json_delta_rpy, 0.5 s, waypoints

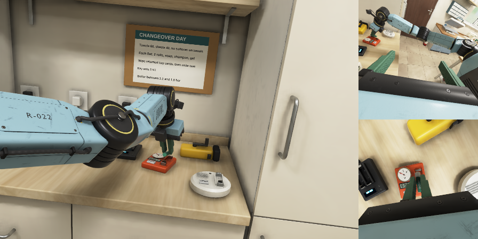R 654 -506 64, 41 -13 -90, -27 -96 1, 13. L 424 -44 343, -27 -91 -31, -96 23 17, 110. Camera -154 -565 390, 97 4 -26, 6 -99 10

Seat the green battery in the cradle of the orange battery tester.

{"right": {"position": {"x": 1.6, "y": -2.7, "z": -12.2}, "rotation": {"roll": 0.1, "pitch": -0.2, "yaw": -0.5}, "grip": 0.00}, "left": {"position": {"x": -0.1, "y": 0.0, "z": 0.0}}}
